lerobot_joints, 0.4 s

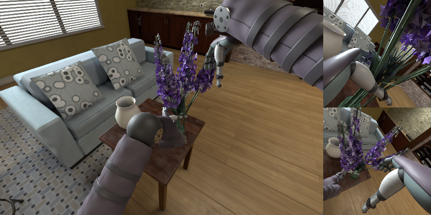R joints -20 -2 8 90 -34 68 28, 523 -206 609, 0 0 -100, 100 0 0, 114, tips 15 -24 137, 21 109 141, 4 109 141, -13 110 136, -28 111 118. L joints -41 66 -14 94 27 -62 61, 737 -134 251, 68 -72 -13, -73 -66 -16, 114, tips 15 24 137, 21 -109 141, 4 -109 140, -13 -110 136, -28 -111 118. Torso joints 538. Camera 58 -4 852, 76 -3 -65, -4 -100 0
{"right_j1.pos": -20.5, "right_j2.pos": -2.5, "right_j3.pos": 8.2, "right_j4.pos": 90.2, "right_j5.pos": -34.4, "right_j6.pos": 68.4, "right_j7.pos": 28.1, "right_grip.pos": 100, "right_thumb_x.pos": 15.1, "right_thumb_y.pos": -24.4, "right_thumb_z.pos": 137.4, "right_index_x.pos": 21.1, "right_index_y.pos": 109.2, "right_index_z.pos": 140.6, "right_middle_x.pos": 3.9, "right_middle_y.pos": 109.5, "right_middle_z.pos": 140.5, "right_ring_x.pos": -12.6, "right_ring_y.pos": 110.0, "right_ring_z.pos": 135.9, "right_little_x.pos": -28.1, "right_little_y.pos": 111.1, "right_little_z.pos": 118.2, "left_j1.pos": -40.6, "left_j2.pos": 65.9, "left_j3.pos": -14.2, "left_j4.pos": 94.2, "left_j5.pos": 26.8, "left_j6.pos": -62.2, "left_j7.pos": 61.2, "left_grip.pos": 100, "left_thumb_x.pos": 15.1, "left_thumb_y.pos": 24.4, "left_thumb_z.pos": 137.4, "left_index_x.pos": 21.0, "left_index_y.pos": -109.3, "left_index_z.pos": 140.6, "left_middle_x.pos": 4.0, "left_middle_y.pos": -109.4, "left_middle_z.pos": 140.5, "left_ring_x.pos": -12.5, "left_ring_y.pos": -110.0, "left_ring_z.pos": 135.9, "left_little_x.pos": -28.1, "left_little_y.pos": -111.1, "left_little_z.pos": 118.1, "t1.pos": 538.2}

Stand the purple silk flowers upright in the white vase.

{"right_j1.pos": -20.5, "right_j2.pos": -2.4, "right_j3.pos": 8.2, "right_j4.pos": 90.2, "right_j5.pos": -34.3, "right_j6.pos": 68.5, "right_j7.pos": 28.0, "right_grip.pos": 100, "right_thumb_x.pos": 15.1, "right_thumb_y.pos": -24.4, "right_thumb_z.pos": 137.4, "right_index_x.pos": 21.1, "right_index_y.pos": 109.2, "right_index_z.pos": 140.6, "right_middle_x.pos": 3.9, "right_middle_y.pos": 109.5, "right_middle_z.pos": 140.5, "right_ring_x.pos": -12.6, "right_ring_y.pos": 110.0, "right_ring_z.pos": 135.9, "right_little_x.pos": -28.1, "right_little_y.pos": 111.1, "right_little_z.pos": 118.2, "left_j1.pos": -40.6, "left_j2.pos": 67.8, "left_j3.pos": -14.0, "left_j4.pos": 89.2, "left_j5.pos": 28.3, "left_j6.pos": -59.5, "left_j7.pos": 59.2, "left_grip.pos": 100, "left_thumb_x.pos": 15.0, "left_thumb_y.pos": 24.4, "left_thumb_z.pos": 137.4, "left_index_x.pos": 21.1, "left_index_y.pos": -109.2, "left_index_z.pos": 140.6, "left_middle_x.pos": 4.0, "left_middle_y.pos": -109.3, "left_middle_z.pos": 140.5, "left_ring_x.pos": -12.6, "left_ring_y.pos": -110.0, "left_ring_z.pos": 135.9, "left_little_x.pos": -28.1, "left_little_y.pos": -111.1, "left_little_z.pos": 118.1, "t1.pos": 538.1}
